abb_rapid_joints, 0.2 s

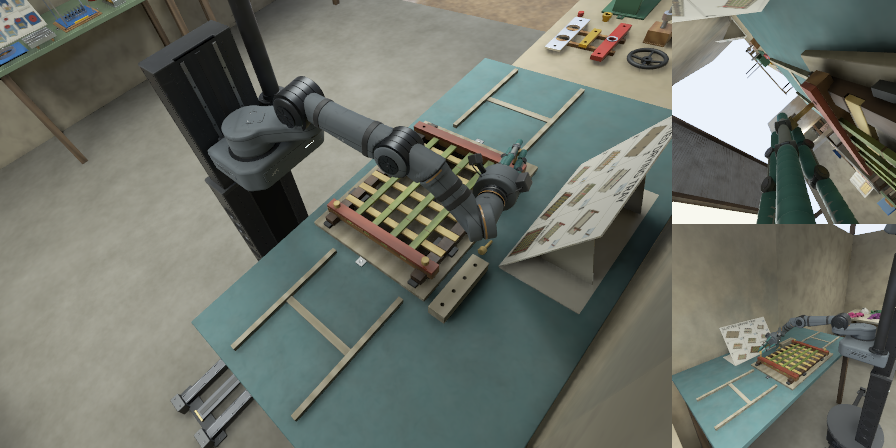R joints -40 34 91 40 45 109 -77, 598 441 101, -22 97 -14, 5 -13 -99, 21. Torso joints 762. Base. Camera 895 -349 869, -53 33 -78, 70 69 -18
MoveAbsJ [-40.0,33.6,90.9,39.9,44.7,109.0,-77.4], vmax, fine, tool0;
g_MoveTo 21.1;
Set_torso [762.4];
Set_base [0.0,0.0,0.0];

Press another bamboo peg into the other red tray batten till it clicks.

MoveAbsJ [-39.8,33.4,91.3,39.6,44.9,108.8,-77.5], vmax, fine, tool0;
g_MoveTo 12.9;
